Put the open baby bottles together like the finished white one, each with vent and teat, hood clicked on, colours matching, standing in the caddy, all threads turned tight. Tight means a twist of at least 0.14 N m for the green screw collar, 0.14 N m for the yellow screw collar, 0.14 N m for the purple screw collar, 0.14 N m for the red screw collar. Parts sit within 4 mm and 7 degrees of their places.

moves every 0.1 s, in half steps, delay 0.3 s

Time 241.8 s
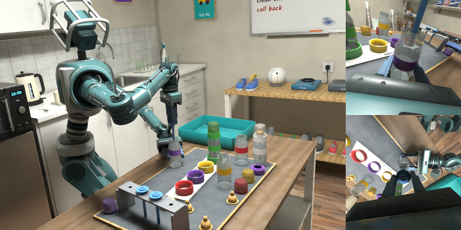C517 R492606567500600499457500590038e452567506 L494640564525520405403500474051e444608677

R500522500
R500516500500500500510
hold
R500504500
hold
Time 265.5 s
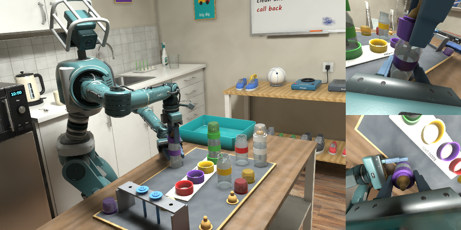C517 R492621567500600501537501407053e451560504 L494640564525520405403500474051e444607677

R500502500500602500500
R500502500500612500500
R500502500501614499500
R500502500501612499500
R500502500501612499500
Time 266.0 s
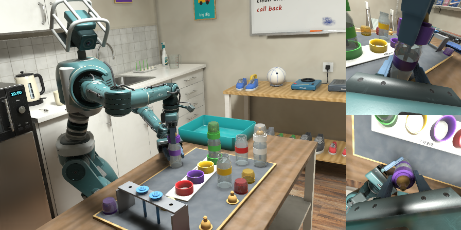C517 R492622567500600500472500404053e451559505 L494640564525520405403500474051e444607677

R501502501501612499500
R501502501501614499500e500496500 Le501500501
R501502501501614499500
R501502501501614496500
R501502501501614496500
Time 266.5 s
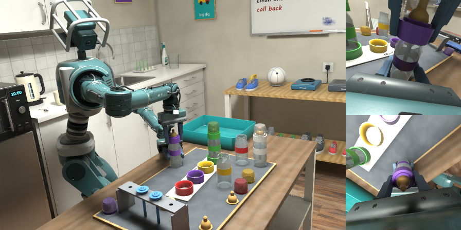C517 R491622567499600500403499477053e451560505 L494640564525520405403500474051e444607677

R503502500500614497500
R503502500500614497500
R501502499500614497500
R501502499500614497500e499496499
R501502499500614497500
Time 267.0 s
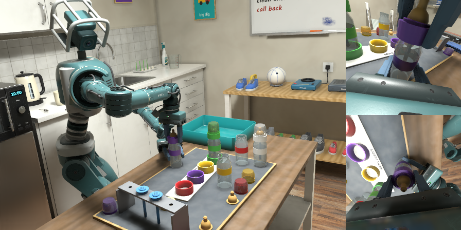C517 R491622567499600501440499580053e451560505 L494640564525520405403500474051e444608678

R501502499498612496500
R501502499499610499500
R501502499499598499500
R501502499499582499500
R501502499499564499500
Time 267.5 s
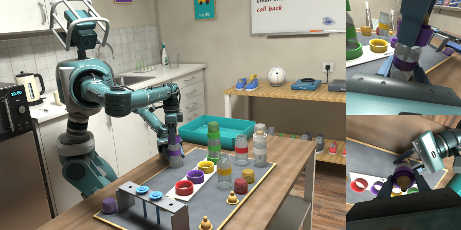C517 R491622567500600501530499595053e451560505 L494640564525520405403500474051e444607677

R501502499500548500500
R501502499500532500500
R501502499499522499500
R500500500500498500500 L500500500500500500500
hold
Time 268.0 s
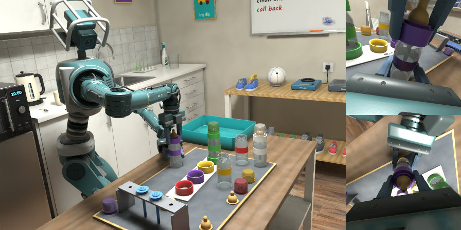C517 R492622567500600501580500560053e451560505 L494640564525520405403499475051e444607677

hold
hold
hold
R499500501501498501510
R499500501501498501509
hold
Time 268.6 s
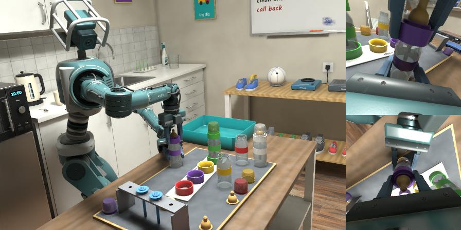C517 R492622567500600500581500559053e451560505 L494640564525520405403500475051e444607677

hold
R501498499
R501484499499498499500
R500464500499496499500
R499434499499490499500
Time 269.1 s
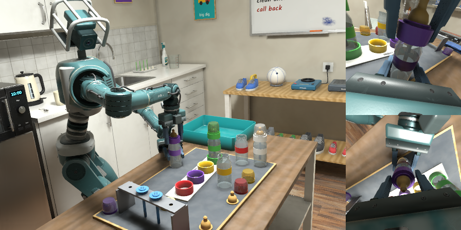C517 R491622567499600501580500560062e451560505 L494640564524520405403500475051e444607677

R497412495499486499500
R483424477499484499500
R466454454499486499500
R451492429497484497500
R438520410497480497500
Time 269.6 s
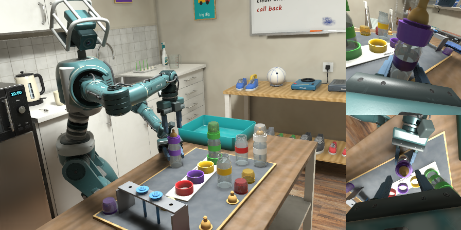C517 R490605565501600499574500567062e448558503 L494640564524520405403500475051e444607677

R431534403497480497500
R429536402497480497500e349508480
R428536401494480497500e346510499 Le501502501
R429536402494478497500e351504514
R428536403497478497500e354500531 Le499500499
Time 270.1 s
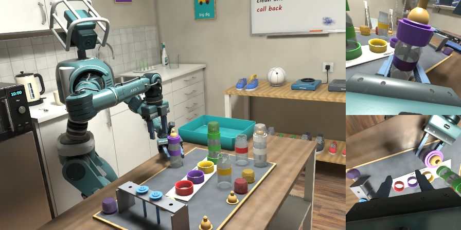C517 R474609542505600498561499579062e415559495 L494640564524520405403500475051e444607677

R427536402497480497500e366498541
R428536401497480497500e381498549
R430534405497478497500e401498551
R443526425499482499500e432504543
R457520446499488499500e456498531
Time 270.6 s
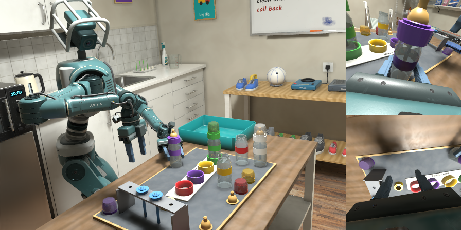C517 R455619516509600496545499589062e377559504 L494640564524520405403500475051e444607677

R469518456499490499500e476464518
R472516459499490499500e496404510
R468522455499488499500e522374506
R459538441497486497500e522406506
R457550440498484496500e514458502
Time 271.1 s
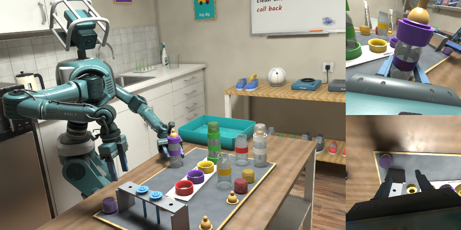C517 R444625501512599497533499594062e366550511 L494640564524520405403500475051e444607677

R474546463500488497500e517486493
R491536486499492499500e521490489
R499518499e514494494
hold
hold
